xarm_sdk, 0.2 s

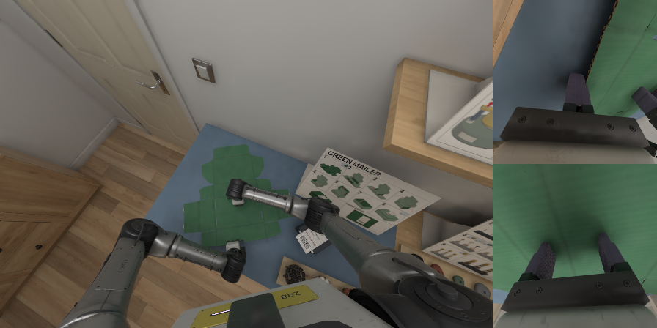R 367 1 15, 0 0 -100, -100 5 0, 70. L 150 57 17, 28 -1 -96, 96 -5 28, 0. Base. Head -12 69. Camera 216 -11 852, 36 -7 -93, -20 -98 0
right.set_servo_cartesian([367.2, 0.7, 14.7, -179.9, 0.2, -92.9])
right.set_gripper_position(634)
left.set_servo_cartesian([150.5, 57.4, 16.6, 163.7, -0.2, 86.8])
left.set_gripper_position(0)
base.move(0.0, 0.0, 0.0)
head.move(-11.5, 68.8)

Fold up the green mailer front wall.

right.set_servo_cartesian([360.5, -3.0, -1.3, -179.9, 0.0, -93.3])
right.set_gripper_position(635)
left.set_servo_cartesian([161.1, 56.8, 18.3, 161.0, -0.3, 86.9])
base.move(-0.2, -0.1, 0.0)
